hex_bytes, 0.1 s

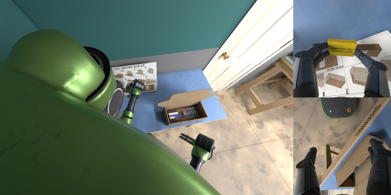R 314 797 15, -18 96 22, -75 -28 60, 126, tips 0 -75 145, 12 74 146, -12 74 147. L -122 815 438, 4 99 14, -94 -1 34, 59, tips 0 38 145, 12 -39 146, -12 -39 147. Base. Camera 1778, 0 90 44, 100 0 0

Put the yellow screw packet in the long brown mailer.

8008008008008008000008008008008008008008008008008836A97D08427E1917A55800800800800800800800800800800800800
